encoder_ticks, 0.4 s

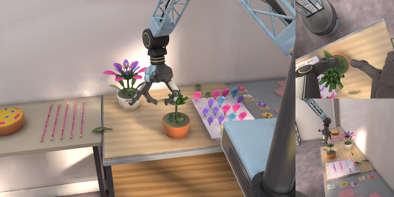R joints -32 48 -3 96 8 47 -42, 619 340 206, -19 -4 -98, 40 91 -12, 29, tips 0 -28 158, 30 123 158, 0 24 160, -30 123 158. Torso joints 664. Camera -433 467 864, 86 -6 -51, -9 -100 -3
1680,2595,2010,3140,2137,2582,1574,29,0,-28,158,30,123,158,0,24,160,-30,123,158,664

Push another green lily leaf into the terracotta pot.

1580,2706,1927,2909,2209,2738,1884,25,0,-26,158,30,124,157,0,22,160,-30,123,158,664
